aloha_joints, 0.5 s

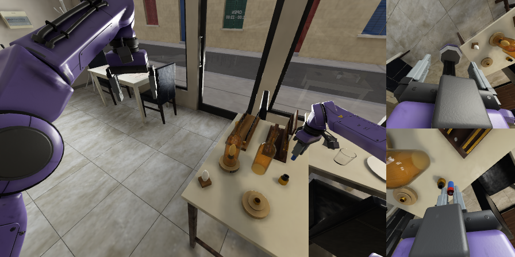R joints 131 72 42 77 72 101 135, 501 -552 164, 1 0 -100, 22 -98 1, 16. L joints 136 -8 27 27 40 -140 74, 578 91 455, 0 0 -100, 0 -100 0, 94. Torso joints 788. Base. Camera 135 -14 657, 77 -12 -62, -16 -99 0
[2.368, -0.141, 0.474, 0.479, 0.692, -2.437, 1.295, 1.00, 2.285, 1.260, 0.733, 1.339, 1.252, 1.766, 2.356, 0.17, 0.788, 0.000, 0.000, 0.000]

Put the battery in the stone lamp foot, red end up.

[2.370, -0.141, 0.474, 0.482, 0.689, -2.434, 1.292, 1.00, 2.479, 1.502, 0.692, 1.948, 1.016, 1.918, 2.475, 0.00, 0.788, 0.000, 0.000, 0.001]
